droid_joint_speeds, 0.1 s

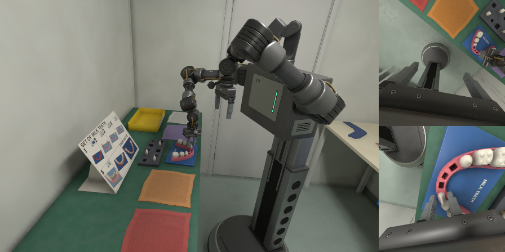R joints 78 55 -120 123 -58 -27 56, 339 -354 859, 0 0 -100, 100 10 0, 28. L joints 125 -6 -88 118 -71 29 -140, 313 -47 1213, 0 0 -100, 0 -100 0, 110. Torso joints 842. Base. Camera 804 818 1588, -32 -85 -43, -94 33 6

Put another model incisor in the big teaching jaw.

[0.26, 0.01, -0.10, 0.14, -0.09, 0.11, 0.15, 0.74, 0.00, 0.00, -0.01, 0.00, 0.00, 0.00, -0.01, 0.00, 0.001, 0.000, 0.000, 0.00]
